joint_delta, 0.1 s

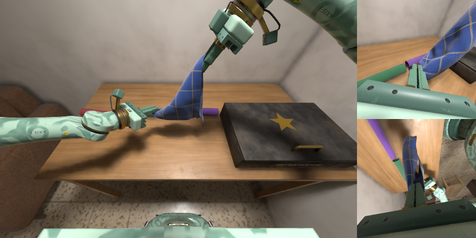R joints 110 34 -72 93 146 -103 7, 499 -70 367, 0 50 -87, -100 0 0, 2. L joints 90 58 -105 127 3 -31 -88, 516 102 178, 67 -66 -34, -70 -71 0, 2. Torso joints 279. Base. Head 0 50. Camera 168 0 529, 64 0 -77, 0 -100 0

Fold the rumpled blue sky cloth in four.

R500500500500501500499498 L495501504502493498502540 B500500500 E499500
